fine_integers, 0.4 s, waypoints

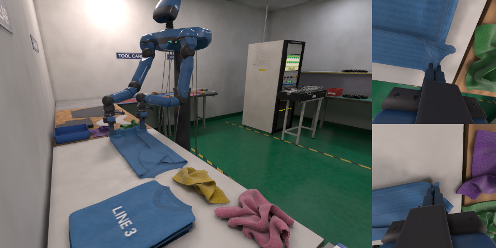R 624 -48 835, 1 0 -100, -34 -94 0, 8. L 413 28 834, 3 -1 -100, -34 -94 0, 7. Base. Camera 1315 1121 1278, -77 -57 -29, -60 80 -1
62413,-4830,83505,-30921,5410,-104,792,41308,2796,83448,30873,-5488,422,735,0,0,0

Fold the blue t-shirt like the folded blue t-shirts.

62939,-3332,87239,-30992,5422,-404,794,41799,4325,87117,30733,-5465,1322,434,6,11,-1
